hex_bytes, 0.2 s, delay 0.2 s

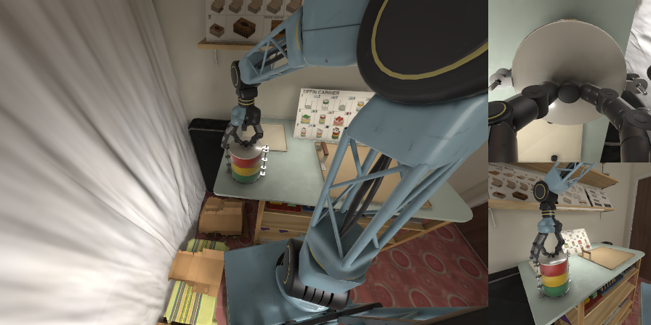R 8 473 552, 0 100 -1, -99 0 13, 22, tips 0 -24 175, 30 95 176, 0 21 177, -30 97 176. Base. Camera 696, 0 74 67, 100 0 0

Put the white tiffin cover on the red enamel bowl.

7FD801809800800800F4A8008008008007F280E80080C80C800800800800800800
